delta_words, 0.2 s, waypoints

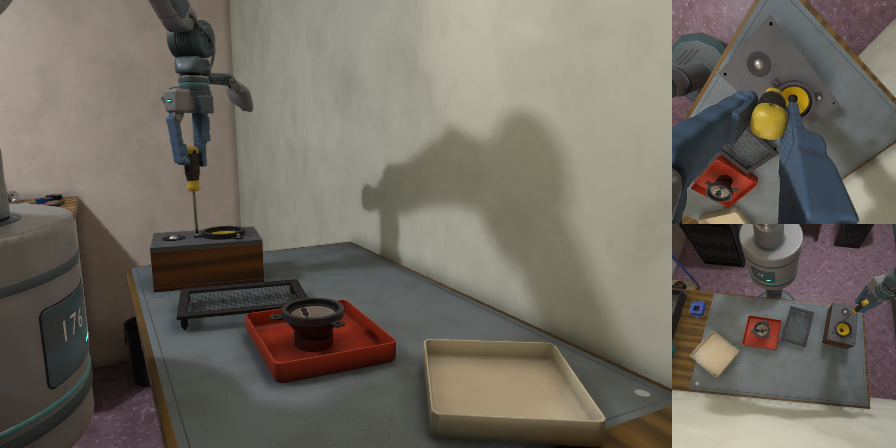R -297 82 1143, -1 100 0, 68 1 73, 28. Base. Camera 1140, 0 19 98, 100 2 0

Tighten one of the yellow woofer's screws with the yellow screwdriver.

R left 1 down 5 ccw 1 close 28 B499499500
